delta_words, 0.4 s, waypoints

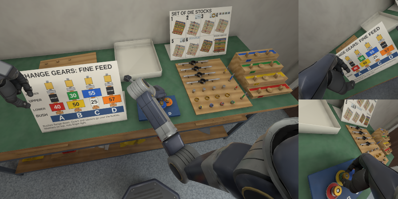R 26 623 437, -1 100 0, 68 1 73, 7, tips 15 31 124, 16 60 126, 6 45 63, -10 43 56, -22 42 51. L -345 335 242, 0 100 0, 25 0 -97, 14, tips 15 -27 124, 15 -67 126, 7 -44 74, -10 -40 66, -21 -39 59. Base. Head -14 54. Camera 683, 0 81 58, 100 0 0

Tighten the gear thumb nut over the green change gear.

R left 2 tipnear 1 cw 48 tipright 1 close 7t502511497i501488496m500500500r500500500l500500500 L right 0 close 1t500500500i500501500m500501500r500500500l500500499 B500500500
